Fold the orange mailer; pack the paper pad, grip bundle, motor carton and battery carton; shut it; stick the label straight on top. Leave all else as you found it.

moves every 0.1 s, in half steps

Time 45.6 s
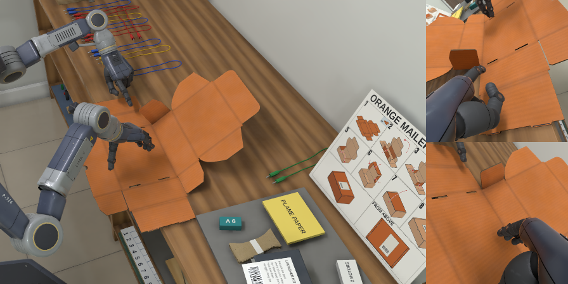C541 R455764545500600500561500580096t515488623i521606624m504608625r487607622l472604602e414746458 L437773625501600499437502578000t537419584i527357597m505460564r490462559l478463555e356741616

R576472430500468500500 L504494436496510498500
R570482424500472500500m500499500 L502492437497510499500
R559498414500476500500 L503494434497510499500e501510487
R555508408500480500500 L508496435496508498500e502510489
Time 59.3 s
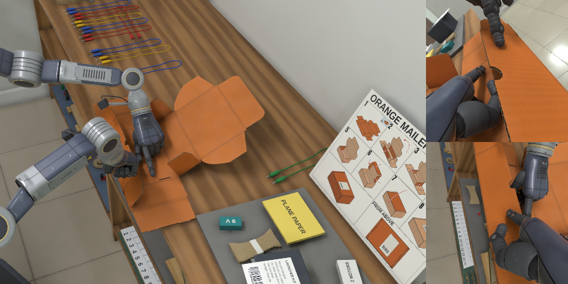C541 R447766519493598481532520592000t538583586i528641600m505540564r491537558l479537555e394731450 L464784563504600494460508591000t542418582i527356597m505458561r490462559l478463555e379729595

R459494467511504495500i496505494 Li500496494m502502505
R462502460511502495500i495505494 Li500498496m501502506
R472510456509500496500i494504493 Li500501501m499501507
R477514453508500497500i496504493 Li500503504m497500506
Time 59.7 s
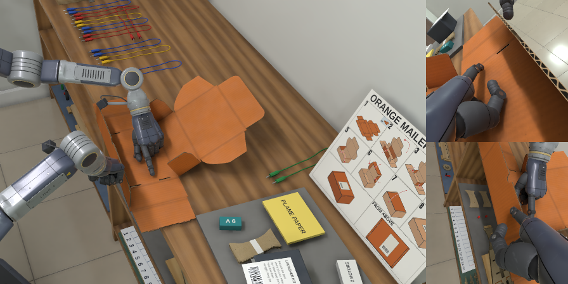C541 R440766511497599489534511593000t538583586i525646593m505540564r491537558l479537555e384739441 L464784564505600494460507591000t542418582i527354593m507461565r490462559l478463555e378729595

R483518451509502499500i499504493 Lm497498504
R489522450509502499500i503504494 Lm497496501
R497524447506502498500i507504494 Lm498496499
R502528444504502500500i509503494 Lm499496497
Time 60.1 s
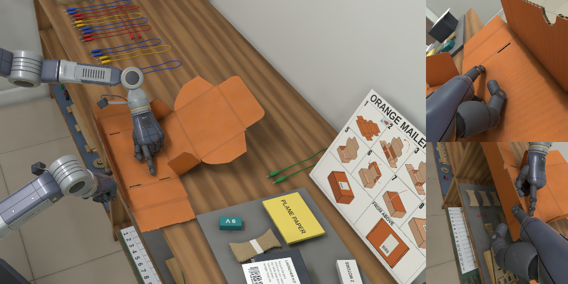C541 R437771500499600496535505594000t538583586i527650588m505540564r491537558l479537555e373745436 L464784564505600493459508591000t542418582i527356596m503459566r490462559l478463555e378729595

R505530442504504500500i507500499 Lm502497496
R508528442503506498500i500497505 Lm503498496
R505518463i496497505 Lm503501498
R501508487i495497504 Lm504504501
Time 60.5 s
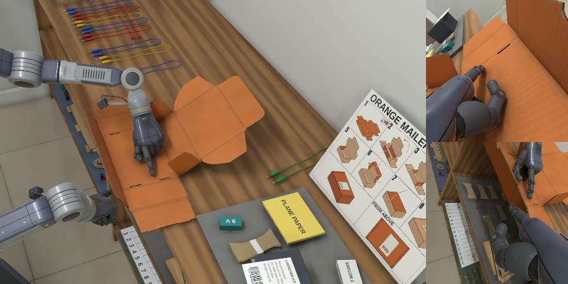C541 R439776489500600498538502593000t538583586i530648592m505540564r491537558l479537555e366748434 L464784563504600494459508591000t542418582i527356596m506457561r490462559l478463555e379729595

R500502500500500500500i497498503 Lm503504502
Ri498497504 Lm501503504
R501500502498500501500 Li500501501m498502506
R504506495489502505500 Li500501502m496499507
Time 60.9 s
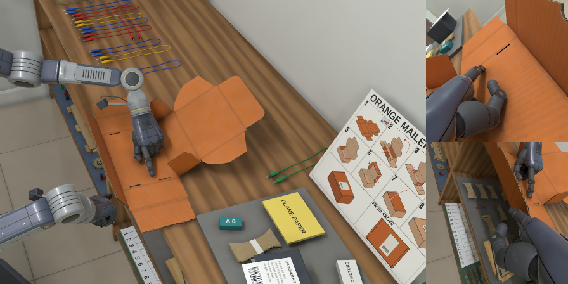C541 R439777489499600498538502593000t538583586i527644596m505540564r491537558l479537555e366748434 L464784563504600494460507591000t542418582i527356596m508462564r490462559l478463555e378729595

R509514487478506510500e532478491 Li500502502m496496505
R526506495481502507500 Li500502503m497493503
R547490506492496503500 Li500502501m498494501
R555482512500488500500 Lm500495500
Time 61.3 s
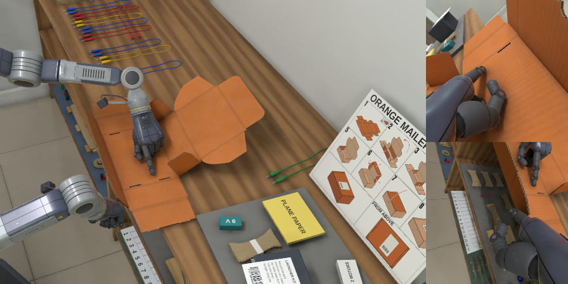C541 R444777488495599487538514591000t538583586i527644597m505540564r491537558l479537555e376742433 L464784564505600493459508591000t542418582i527357597m503458566r490462559l478463555e378729595

R556480514500480500500 Li500496494m502497498
R555476519498476501500i500501498 Li499495494m503500498
R551472527496476500500i499504494 Lm503504498
R546474535494476499500i498504494 Li500495493m504506498
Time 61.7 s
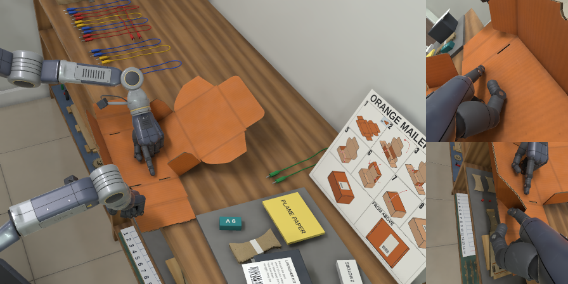C541 R456772491496599484522517596000t538583586i528643597m505540564r491537558l479537555e390732438 L464784563505600493459508591000t542418582i526354594m506458562r490462559l478463555e378729595

R540474543494474499500i497504493 Li501499499m504505499
R531476552494472502500i496502497 Li501501502m502504501
R522480557493470500500i497501500 Lm498502503
R513484561493468497500i499496506 Lm496498505
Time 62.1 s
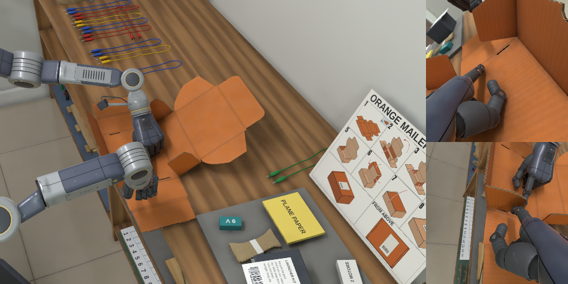C541 R464767501500598478501522598000t538583586i524646593m505540564r491537558l479537555e401720450 L464785563504600494460507591000t542418582i527354595m508464563r490462559l478463555e378729595

R501488561494468499500i503496507 Lm496494504
R488494555494468499500i506493508 Lm497493503
R475500547494468499500i509496504 Lm498493503
R470506534497470499500i508499500 Lm499494501
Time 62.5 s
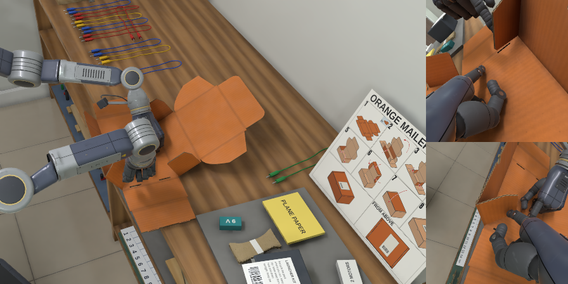C541 R462766514506597475477526594000t538583586i528639602m505540564r491537558l479537555e405714462 L464784564505600494459508591000t542418582i527355596m504458565r490462559l478463555e378729595

R466512522500474500500i506505494 Lm500497500
R469516511500482500500i500508490 Lm502501499
R476514504500488500500i494509489 Lm503506499
R500500496501502502500i488506492e502494496 Lm504506498
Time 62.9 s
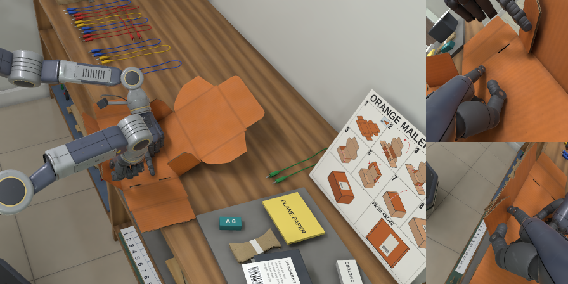C541 R456768517510597476464526589000t538583586i530645594m505540564r491537558l479537555e403717462 L464784564505600493459508591000t542418582i527355596m505458564r490462559l478463555e378729595

R524484489501516502500i488503495 Lm504506498
R538480478500526500500i490497502 Lm503505499
R537486469500530500500i500495506 Lm500502500
R531492459503530501500i507496506 Lm497497501
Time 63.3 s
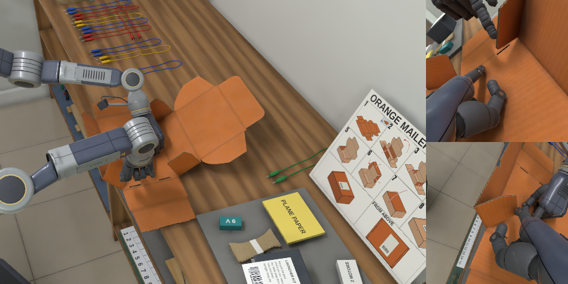C541 R462765512505597475479525594000t538583586i518646593m505540564r491537558l479537555e405714460 L464785563504600494460507591000t542418582i527355596m508465563r490462559l478463555e379729595

R520500449504530500500i509498504 Lm496494503
R508506442504530500500 Lm496493503
R499510439507530500500 Lm497493503
R490516437507530500500 Lm499494502
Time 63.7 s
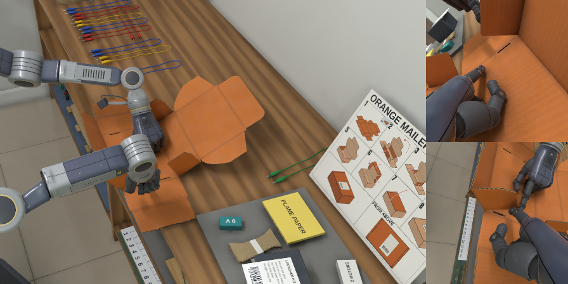C541 R464766501500598479501521598000t538583586i526644596m505540564r491537558l479537555e401719450 L464784564505600494459507591000t542418582i527355596m504458564r490462559l478463555e378729595

R485520436507528500500e464540437 Lm500497502
R487514458504518500500 Lm503501502
Lm503505501
R500500500 Lm504506499
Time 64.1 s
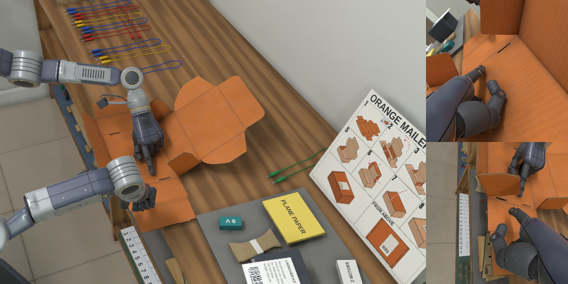C541 R462769492498598483515517597000t538583586i527644596m505540564r491537558l479537555e396725441 L464784564505600493459508591000t542418582i527355596m505458564r490462559l478463555e378729595

Lm504506499
Lm503504499
Lm500501499
R499500503 Lm496497499
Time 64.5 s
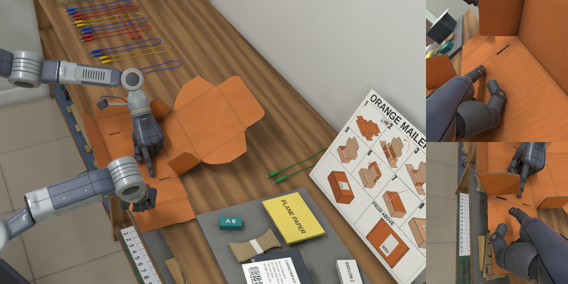C541 R462769491498598482515518597000t538583586i527644596m505540564r491537558l479537555e396725441 L464785563504600494460507591000t542418582i527355596m509464564r490462559l478463555e378729595

R500502504 Lm496494501
Lm496493503
R501500502 Lm497493503
Lm498495504
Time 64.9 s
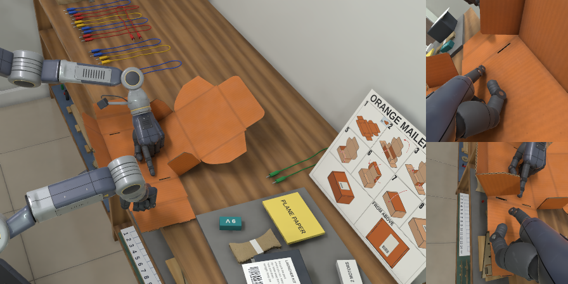C541 R462769492498598482515518597000t538583586i527644596m505540564r491537558l479537555e396725441 L464784564505600494459507591000t542418582i527355596m504457564r490462559l478463555e378729595

Lm500498503
R492506495506504498500 Lm503503504
R479516482518510495500 Lm503505501
R468524473527514494500 Lm504506499
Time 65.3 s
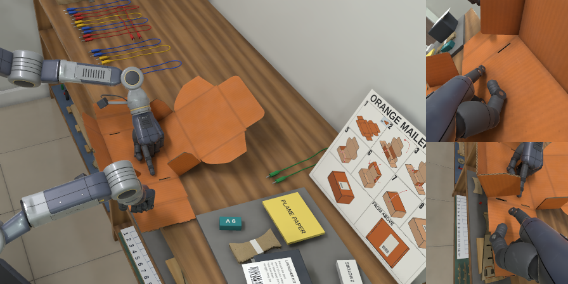C541 R460770491499599488518512598000t538583586i527644596m505540564r491537558l479537555e392729438 L464784564505600493459508591000t542418582i527355596m505459566r490462559l478463555e378729595

R465526472532516494500 Lm504505498
R465526475531518492500 Lm504503497
R465524475531518492500 Lm501500497
R464532478532516491500 Lm497496498
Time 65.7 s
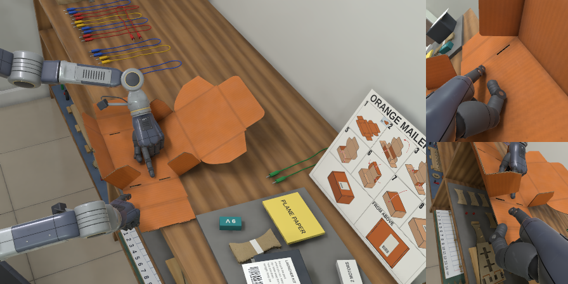C541 R453776486505599512531487594000t538583586i527644596m505540564r491537558l479537555e374744433 L464785563504600494460507591000t542418582i527355596m509464563r490462559l478463555e379729595

R463546479531514489500 Lm496495501
R465560482530512490500 Lm496493503
R474570488525508491500 Lm497494503
R489572498521508491500 Lm498495504
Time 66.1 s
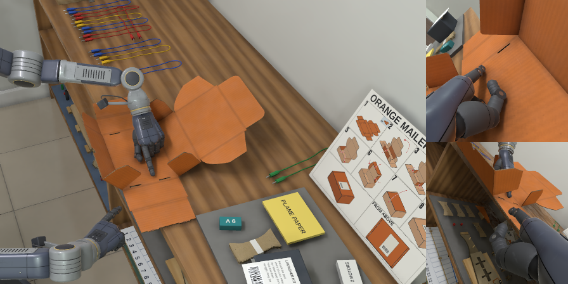C541 R446788483514593533537464586000t538583586i527644596m505540564r491537558l479537555e356754439 L464784564505600494459507591000t542418582i527355596m504457563r490462559l478463555e378729595

R506570506517508494500 Lm499499505
R522556519513504494500 Lm501503504
R533532533508502495500 Lm503504502
R539510542507500496500 Lm504506500
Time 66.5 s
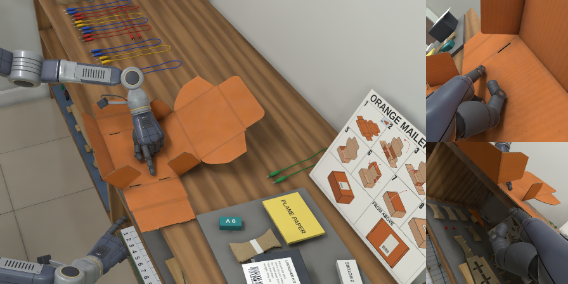C541 R450799487520589542538454580000t538583586i527644596m505540564r491537558l479537555e358755442 L464784564505600493459508591000t542418582i527355596m504459566r490462559l478463555e378729595

R538494540505500497500 Lm504505498
R528480529 Lm504504497
R516464514497496502500e522486486 Lm501500496
R508450505491494504500 Lm498496497
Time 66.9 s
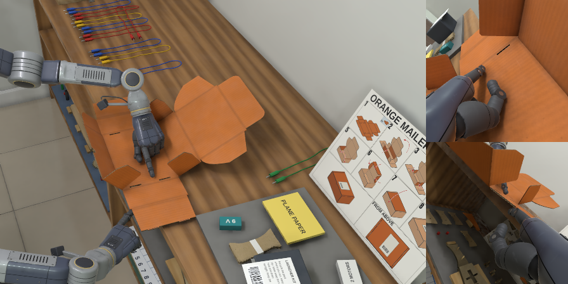C541 R457796493520588543537453580000t538583586i527643598m505540564r491537558l479537555e365752441 L464785563504600494460507591000t542418582i527355596m509464563r490462559l478463555e379729595

R504444502487494506500 Lm496495501
R502444506483494506500i499502497 Li500498498m496493503
R498444511479494509500i499503496 Lm497494503
R495446515478494510500i499505495 Li500500499m498495504
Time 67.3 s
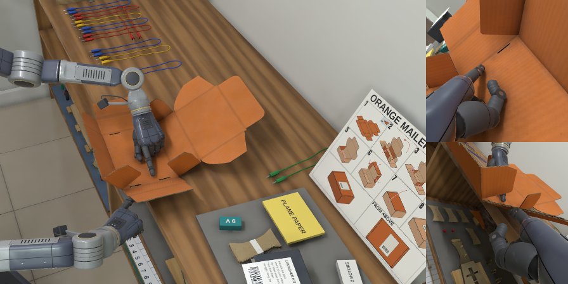C541 R457784494514594532535465587000t538583586i526642598m505540564r491537558l479537555e369748437 L464784564504600494459507591000t542418582i527354594m504457563r490462559l478463555e378729595

R495448518478492510500i500505494 Li499502502m499498504
R494450523478492510500 Li499502503m501502505
R493454530477492508500i502504495 Lm503504503
R492458536478492507500i504503496 Li500501501m503505500
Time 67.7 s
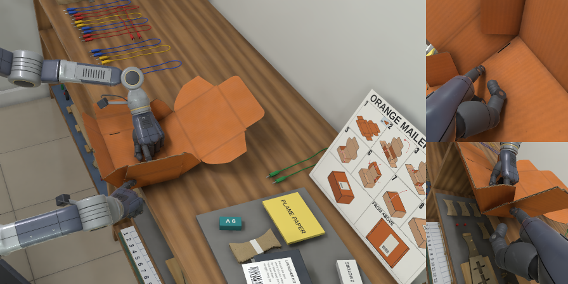C541 R455774498506599515532484593000t538583586i525645595m505540564r491537558l479537555e378742436 L464784564504600493459508591000t542418582i526356596m504459566r490462559l478463555e378729595

R489464543478490507500i505501499e549460506 Lm504505499
R489474543478490507500i505498502 Li501498497m504504497
R490484540482492505500i505497503 Li501495494m502501497
R494494520492496503500i504499500 Li502495494m499497497
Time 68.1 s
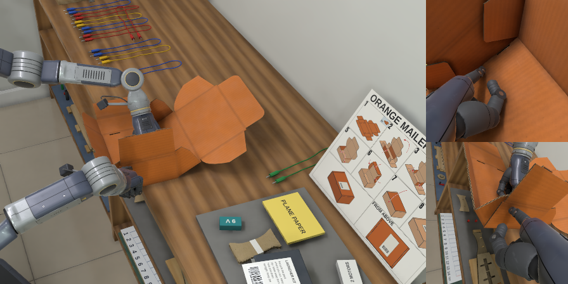C541 R453767506500600500527500596000t538583586i528644596m505540564r491537558l479537555e388734438 L464785563504600493460508591000t542418582i526356596m509464564r490462559l478463555e378729595

R504508483508502497500i504499500 Li502496494m496496499
R508524457522508493500i502499500 Li501498497m496494501
R511534450526510493500i498499501 Li499503503m497493502
R508540457526508493500i494499502 Li499504505m497494503
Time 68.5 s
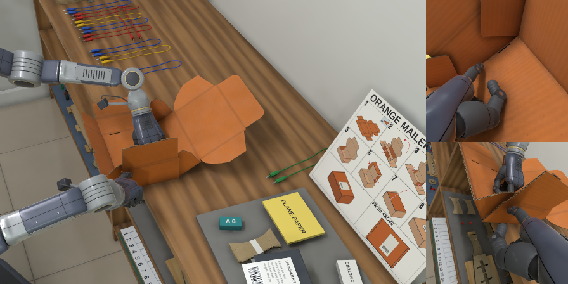C541 R455771500504599512531487594000t538583586i530642597m505540564r491537558l479537555e380740436 L464784564505600494459507591000t542418582i528353592m505457563r490462559l478463555e378729595

R507548467525508491500i492498503 Li499504505m499497505
R499542469519506493500 Lm500502505
R484518465i500501499 Lm503503503
R467490457496498500500i503502498 Lm503505500
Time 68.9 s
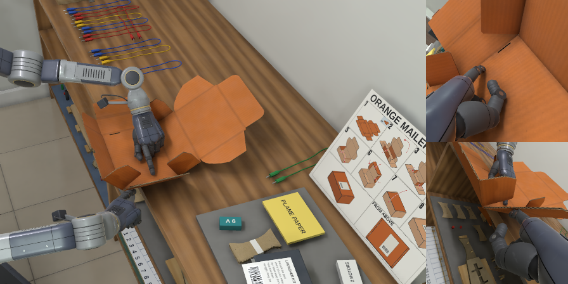C541 R454779493510596525533473590000t538583586i522641599m505540564r491537558l479537555e371747435 L464784564504600493459508591000t542418582i527356597m504458566r490462559l478463555e378729595

R452468452484494505500i504502498 Lm504506498
R456468462483494506500e487494473 Lm504506497
R476482482i501501499 Lm503503497
Lm500499497
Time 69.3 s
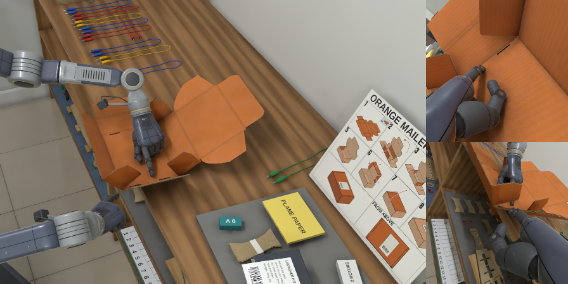C541 R446774484507598517531482593000t538583586i526643597m505540564r491537558l479537555e367747431 L464785563504600494460507591000t542418582i527356596m509464564r490462559l478463555e379729595

R499500503499500503500 Lm496496499
Li500501501m496494501
Lm496493503
R500478500496498500500 L492508505i499502502m497493503
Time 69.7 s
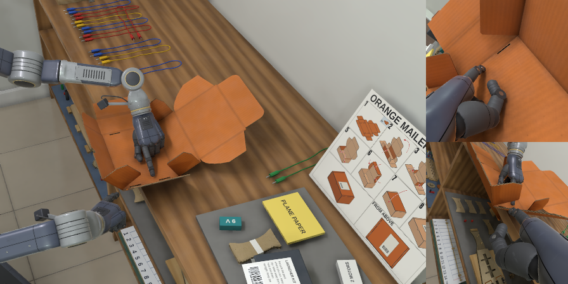C541 R446774485506598517531482593000t538583586i526644597m505540564r491537558l479537555e367747431 L464784564504600494459507591000t542418582i527356596m505459563r490462559l478463555e379729595

R502438499489492502500 L496482505503502505500m498495504
R505406497485488503500 L494454506i499501502m500500503e504482517
R504394495483488504500 L489432512501498502500i500500501m502504501e492484531
R504396502484488505500 L475424523500492500500i500499499m502505498
